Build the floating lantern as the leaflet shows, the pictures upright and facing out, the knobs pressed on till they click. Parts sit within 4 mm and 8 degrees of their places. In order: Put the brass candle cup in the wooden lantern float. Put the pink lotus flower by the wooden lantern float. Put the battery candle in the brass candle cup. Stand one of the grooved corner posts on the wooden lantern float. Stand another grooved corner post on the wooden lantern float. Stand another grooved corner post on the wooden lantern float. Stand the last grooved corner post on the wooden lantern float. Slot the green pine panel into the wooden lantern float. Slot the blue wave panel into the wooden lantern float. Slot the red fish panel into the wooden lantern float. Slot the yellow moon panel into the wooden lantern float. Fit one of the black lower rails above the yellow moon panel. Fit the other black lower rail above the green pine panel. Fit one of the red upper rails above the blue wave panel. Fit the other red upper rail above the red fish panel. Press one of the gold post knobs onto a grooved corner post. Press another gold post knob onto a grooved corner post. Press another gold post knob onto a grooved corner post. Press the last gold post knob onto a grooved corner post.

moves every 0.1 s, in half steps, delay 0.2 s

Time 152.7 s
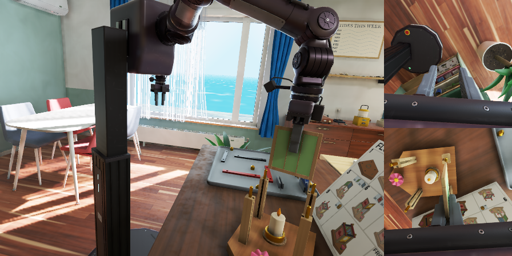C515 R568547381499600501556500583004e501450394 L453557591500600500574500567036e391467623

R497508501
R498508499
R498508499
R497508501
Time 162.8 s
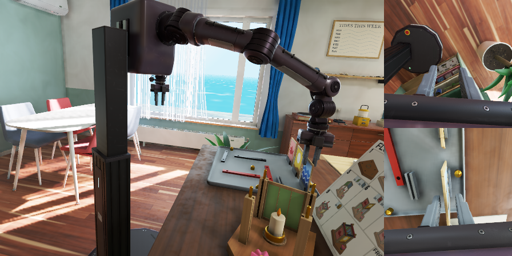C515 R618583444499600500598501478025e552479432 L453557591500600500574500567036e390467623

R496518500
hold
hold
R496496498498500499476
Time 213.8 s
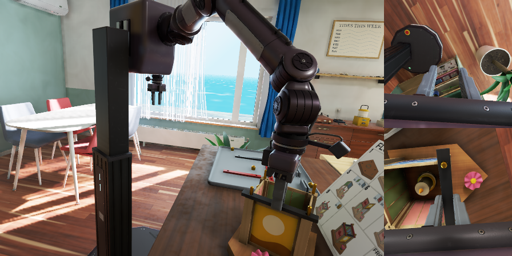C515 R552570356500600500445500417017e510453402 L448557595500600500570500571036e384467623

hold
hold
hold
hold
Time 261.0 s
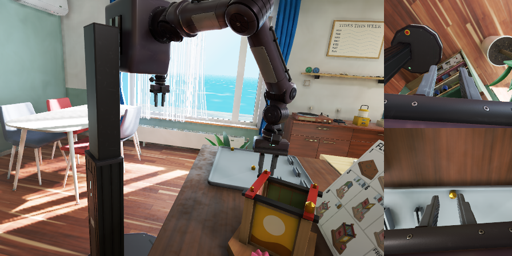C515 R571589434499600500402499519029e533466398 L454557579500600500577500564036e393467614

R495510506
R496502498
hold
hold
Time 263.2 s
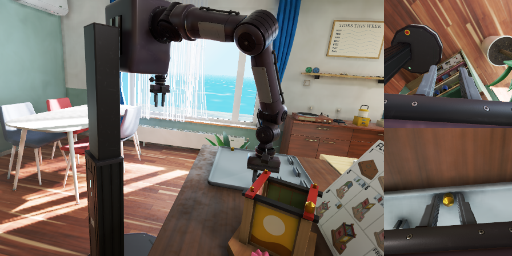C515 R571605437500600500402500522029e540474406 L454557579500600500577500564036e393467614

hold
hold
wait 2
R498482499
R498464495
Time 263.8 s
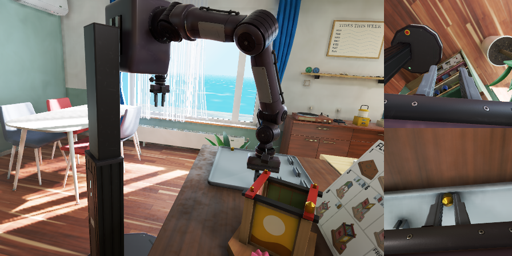C515 R571605437500600500402500522017e540474406 L454557579500600500577500564036e393467614

R503436470
R506416441
R509414416
R512420401
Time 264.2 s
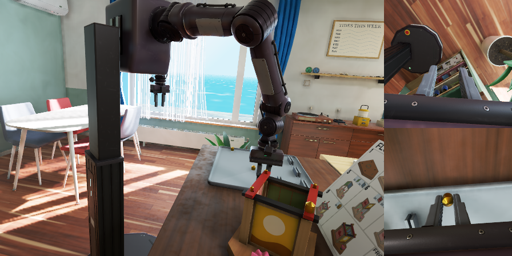C515 R572593430500600500402500522017e533466398 L454557579500600500577500564036e393467614

R515424394
R515424394
R517424395e455476474
R515426394e464478483
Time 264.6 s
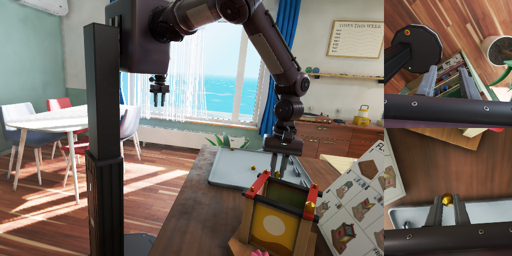C515 R575578410500600500402500522017e524459391 L454557579500600500577500564036e393467614

R514436392e479480492
R513450389e491494496
R514474407e507500503
R510496429e518504509
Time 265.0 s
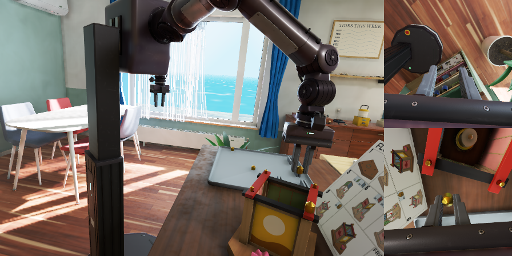C515 R579563386500600501402500522017e516453387 L454557579500600500577500564036e393467614

R504504464e513506506
R500504491e505504503
Re504502502
hold
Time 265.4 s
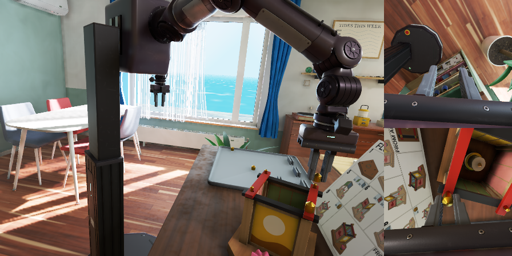C515 R581562373500600501402500522017e518453388 L455557579500600500577500564036e393467614

hold
hold
hold
hold
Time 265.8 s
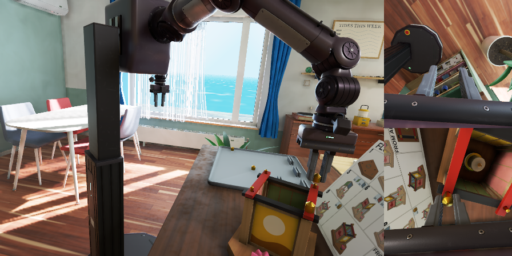C515 R581562373500600500402500522017e518453388 L454557579500600500577500564036e393467614

R497500501
R497504501
R496506500
R496508500
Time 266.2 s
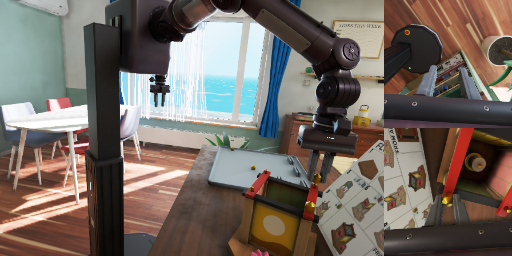C515 R581562373500600500402500522017e518453388 L454557579500600500577500564036e393467614

R497508501
R497508501
R497508501
R498508499
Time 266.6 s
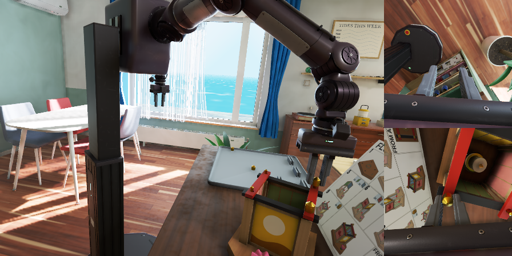C515 R581565373500600500402500522017e519454388 L454557579500600500577500564036e393467614

R496508500
R496508500
R497512501
R497516501
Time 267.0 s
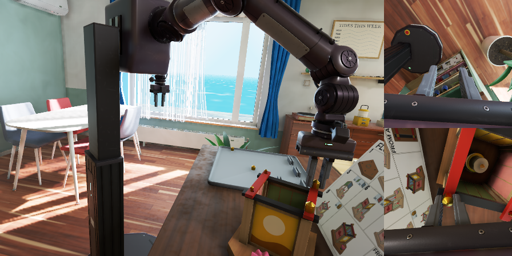C515 R581566373500600500403500522017e520455389 L454557579500600500577500564036e393467614

R498520499
R498524499
hold
R499502497500500500500
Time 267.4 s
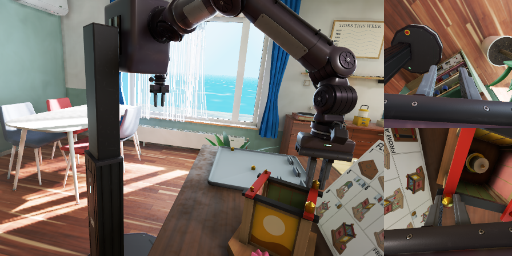C515 R581567373500600500403500523018e520455389 L454557580500600500577500564036e393467614

hold
hold
hold
R497502501
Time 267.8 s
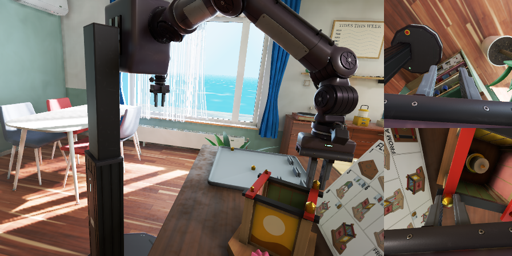C515 R581567373500600500403500523017e520455389 L454557579500600500577500564036e393467614

hold
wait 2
R497500501
R497498501500500500512
R497498501
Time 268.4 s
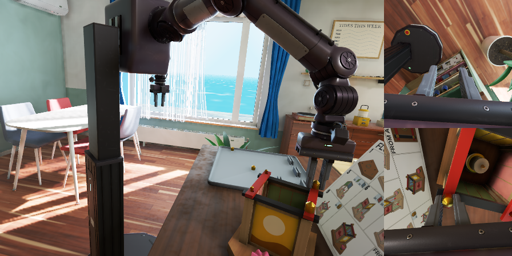C515 R581567373500600500403500523017e520455389 L454557579500600500577500564036e393467614

hold
hold
hold
hold
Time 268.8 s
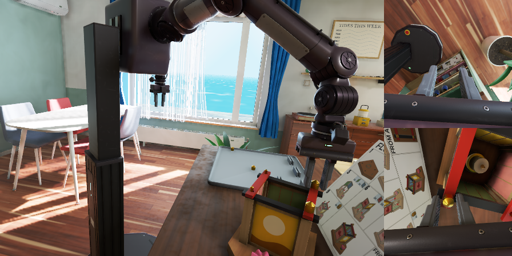C515 R581567373500600500403500523029e520455389 L454557579500600500577500564036e393467614

R497478501
R497462507500498500500
R494466544500496500500
R492482585500492500500
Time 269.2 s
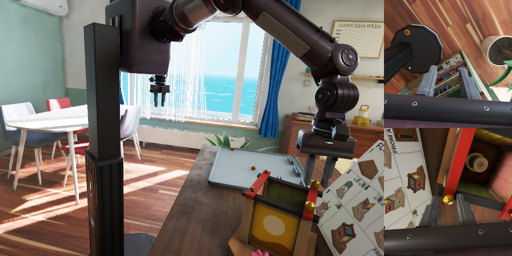C515 R581564374500600500403500523029e519454389 L455557579500600500577500564036e393467614

R493506607500488500500
R493526616500488500500
R496534620500488500500
R496534615500486500500
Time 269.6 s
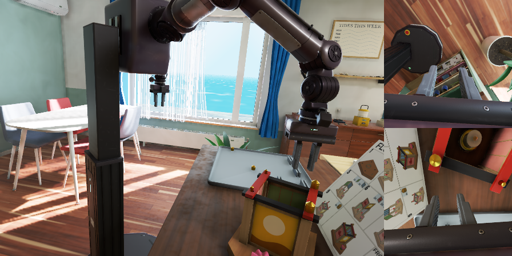C515 R580563392500600500401500516029e517452388 L454557579500600500577500564036e393467614

R491534616502486501500
R490534617502486501500
R490534617500484500500
R492532618500484500500
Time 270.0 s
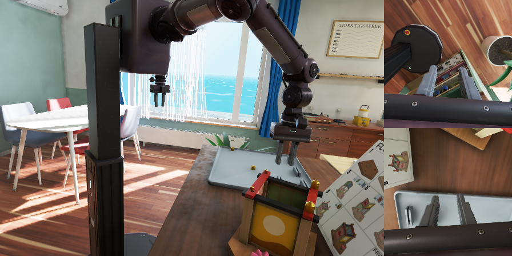C515 R580571419500600500400500506029e524457391 L455557579500600500577500564036e393467614

R493532616501486498500
R493534616501486498500
R493534616500486500500
R493534616500486500500e552546572
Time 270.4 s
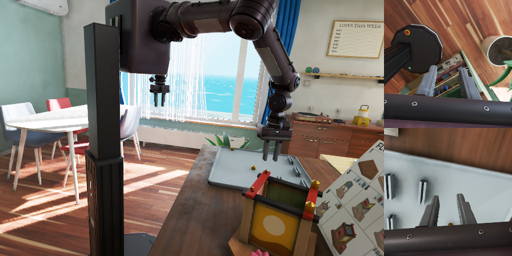C515 R579579445500600500400500494029e534466399 L454557579500600500577500564036e393467614

R494532615501488498500
R494532610501490498500
R492534585500492500500
R495530557
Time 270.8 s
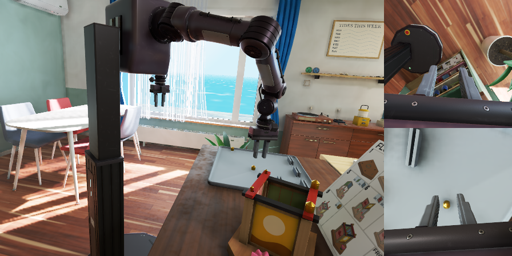C515 R578588474500600500401500483029e547478418 L454557579500600500577500564036e393467614

R495520529500498500500
R497510507
hold
hold
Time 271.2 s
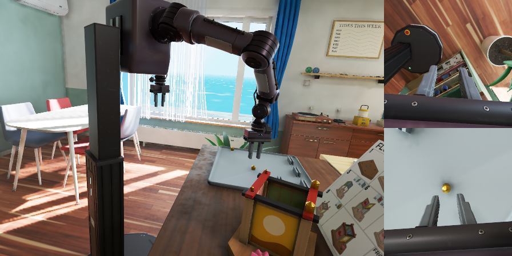C515 R577592482500600500402500481029e549483425 L454557580500600500577500564036e393467614

hold
hold
hold
hold
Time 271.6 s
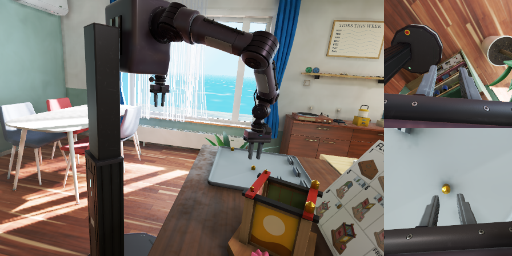C515 R577593482500600500402500481029e549483425 L454557579500600500577500564036e393467614

R502528496
R504556495
R502558496
R502544501
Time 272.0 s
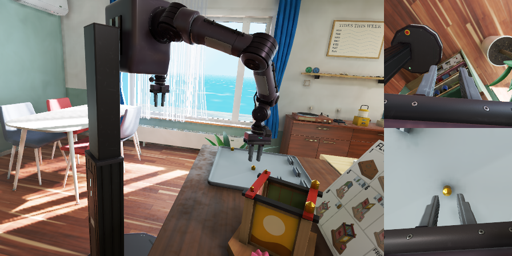C515 R578597481500600500402500481029e549484426 L454557579500600500577500564036e393467614

R498524499
hold
hold
R498498499501500498479
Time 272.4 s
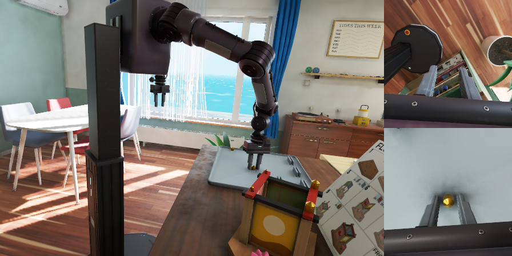C515 R578605481499600500402499481029e549489430 L454557579500600500577500564036e393467614

hold
hold
hold
hold
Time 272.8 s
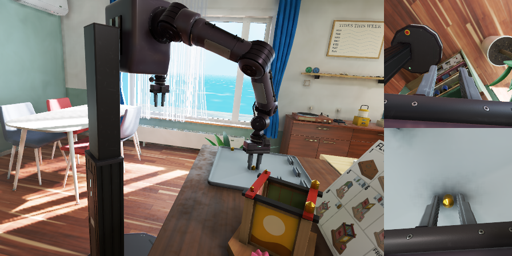C515 R578605481500600501402500481022e549489430 L454557579500600500577500564036e393467614

hold
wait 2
R498482499
R496464494
R486444464
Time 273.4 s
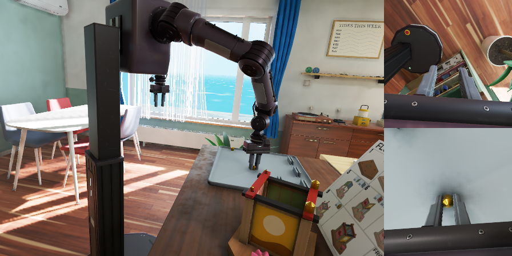C515 R578605481500600501402500481017e549489430 L454557579500600500577500564036e393467614

R476432431
R468434405
R462444393
R461450388
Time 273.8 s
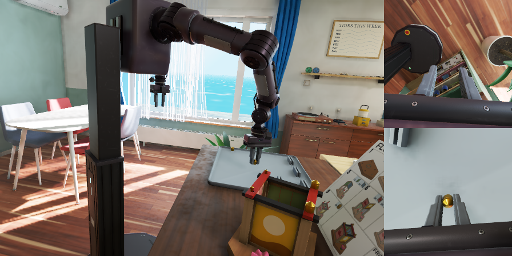C515 R576594474501600500402501481017e547481419 L454557580500600500577500564036e393467614

R461452388
R462452389
R462452391
R460452390e426438451
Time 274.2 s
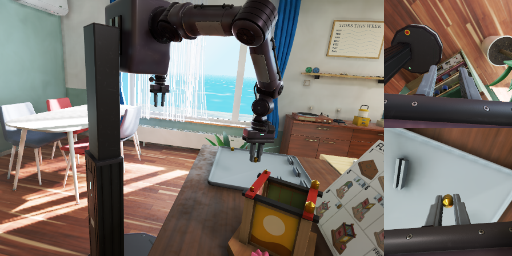C515 R568583449501600501402501481017e535467400 L454557579500600500577500564036e393467614

R461452388e419440457
R461452388e415444464
R460452390e420442477
R461454388e426446487
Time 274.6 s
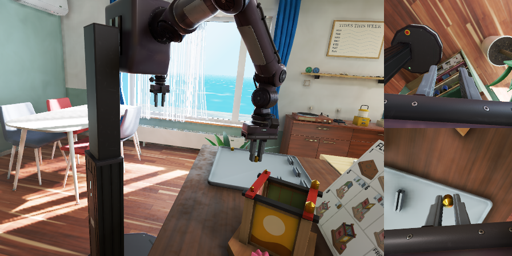C515 R560572424500600500402501481017e517452388 L454557579500600500577500564036e393467614

R459458387
R460466385
R460476381
R460486381
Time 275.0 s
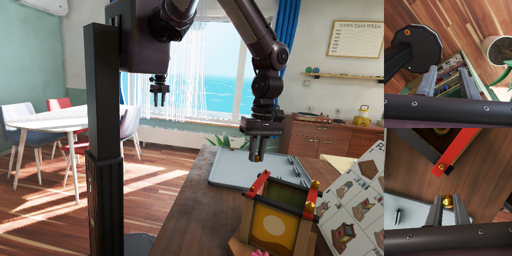C515 R551562399500600501402500481017e500439384 L454556579500600500577500564036e394467614

R460496385e478492500
R465506406e488506497
R477514433
R488512465
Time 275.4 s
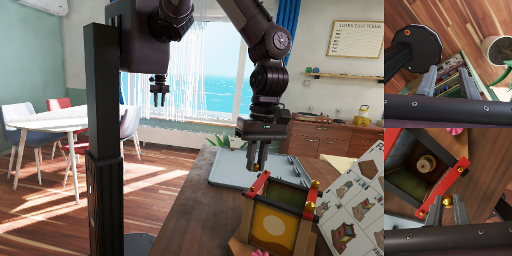C515 R542559373500600501402500481017e492434385 L454557579500600500577500564036e394467614

R495506493
R496502503
hold
hold
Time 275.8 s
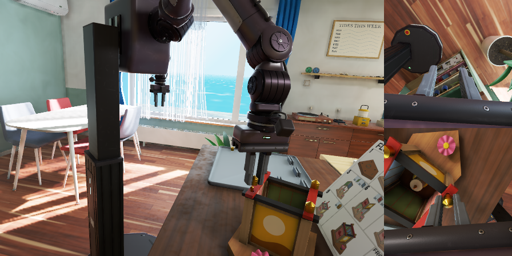C515 R539562364500600501402500481017e492436384 L455557579500600500577500564036e394467614

hold
hold
R498502499
R497506501
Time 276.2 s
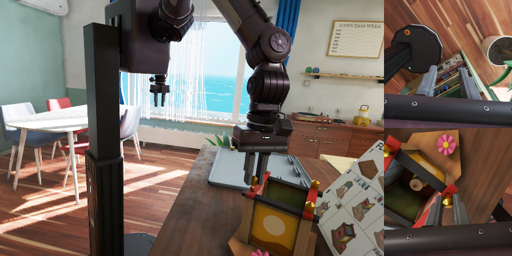C515 R539562364500600500402500481017e492436384 L454557579500600500577500564036e394467614

R497508501
R497508501
R497510501
R496510500
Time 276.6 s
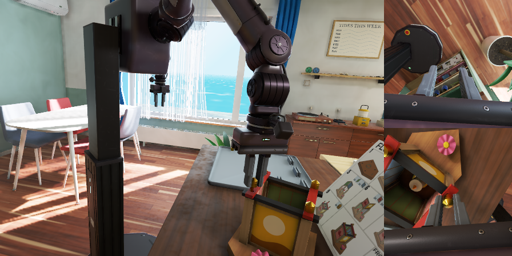C515 R540564364500600501402500481017e493437384 L454557579500600500577500564036e394467614

R496508498
R498508499
R497508501
R496510503
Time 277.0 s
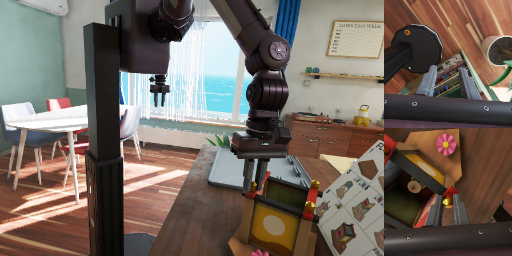C515 R539566364500600501402500481017e494438383 L454557579500600500577500564036e394467614

R497514501
R498518499
R501522498
R500524500
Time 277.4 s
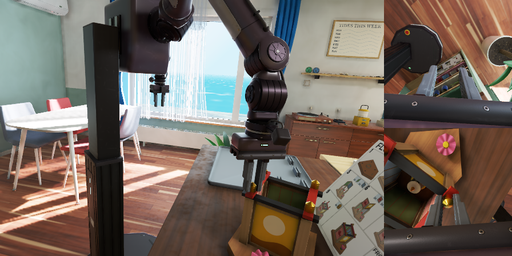C515 R539566364501600500402501481017e495439383 L454557580500600500577500564036e394467614

R500502496500500500500
R499502497
hold
hold
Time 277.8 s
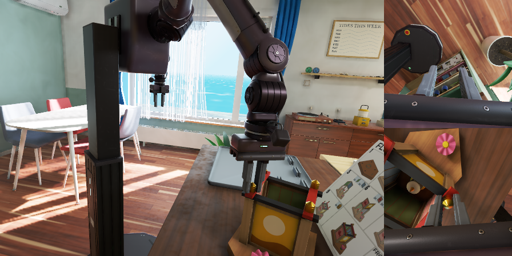C515 R539567364501600500402500481017e495439383 L454557580500600500577500564036e394467614

hold
hold
R497500501
R497498501500500500512
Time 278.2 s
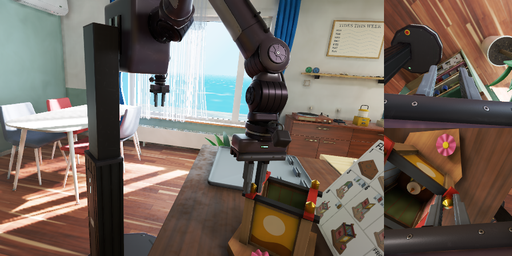C515 R539567364500600500402500481017e495439383 L454557579500600500577500564036e394467614

hold
hold
hold
hold
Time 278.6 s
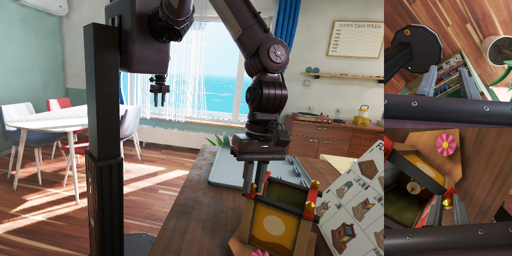C515 R539567364500600500402500481017e494438383 L454557579500600500577500564036e394467614

hold
hold
hold
R497480501
R498462508
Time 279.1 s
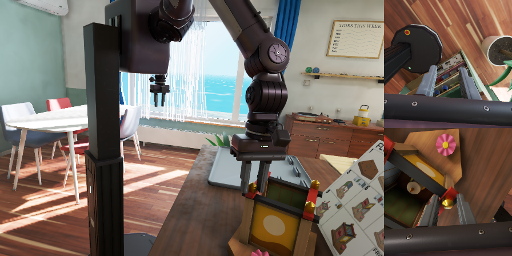C515 R539567364500600500402500481029e494438383 L454557579500600500577500564036e394467614

R503458544500502500500
R508468586502504501500
R512486610500506500500
R514504618500508500500
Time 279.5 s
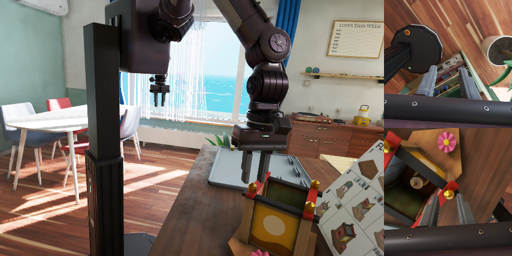C515 R541560371500600500402500482029e491433385 L454556579500600500577500564036e393467614

R516514623500508500500e523526493
R515516621500508500500e534532494
R514516618500508500500e546536496
R513518621502508501500e560544500
